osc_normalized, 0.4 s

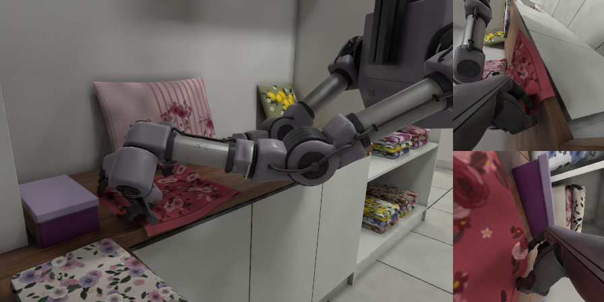R 775 -158 18, 42 -49 -76, 81 59 6, 31, tips 15 14 124, 23 77 125, 5 43 74, -11 40 66, -27 38 59. L 687 23 18, 55 -35 -76, 56 83 2, 2, tips 15 -34 125, 21 -59 125, 5 -44 75, -11 -40 66, -27 -38 59. Base. Camera 544 733 376, -10 -96 -27, -99 11 1

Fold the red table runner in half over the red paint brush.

[0.025, -0.011, -0.004, 0.009, -0.018, -0.150, 0.07, -0.001, -0.045, 0.000, 0.007, 0.073, 0.001, 0.000, 0.000, 0.000, 0.000, 0.000, 0.000, 0.000, 0.000, 0.000, 0.000, 0.000, 0.000, 0.000, 0.000, 0.000, 0.91, 0.000, 0.000, 0.000, 0.000, 0.000, 0.000, 0.000, 0.000, 0.000, 0.000, 0.000, 0.000, 0.000, 0.000, 0.000, 0.000, 0.000, 0.000]
